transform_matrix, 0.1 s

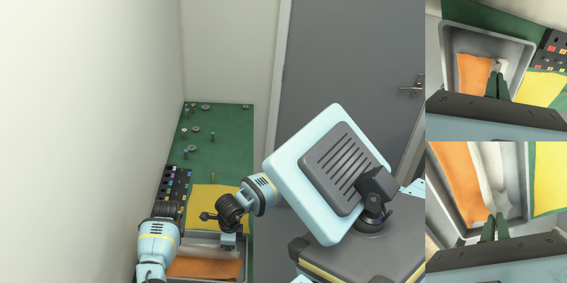R 452 100 88, 7 -7 -99, 71 -69 10, 8. L 579 239 87, 15 -15 -98, 70 -69 21, 2. Base. Camera -149 645 1148, 62 -50 -60, -62 -78 0
right matrix: 0.696 0.714 0.075 0.452 0.718 -0.692 -0.071 0.100 0.001 0.103 -0.995 0.088; gripper: 0.008
left matrix: 0.703 0.696 0.147 0.579 0.711 -0.688 -0.146 0.239 0.000 0.207 -0.978 0.087; gripper: 0.002
base: 0.000 0.000 0.000

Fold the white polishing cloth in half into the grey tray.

right matrix: 0.696 0.713 0.089 0.442 0.718 -0.691 -0.081 0.108 0.004 0.120 -0.993 0.079; gripper: 0.006
left matrix: 0.703 0.690 0.172 0.570 0.711 -0.682 -0.171 0.248 -0.001 0.243 -0.970 0.078; gripper: 0.003
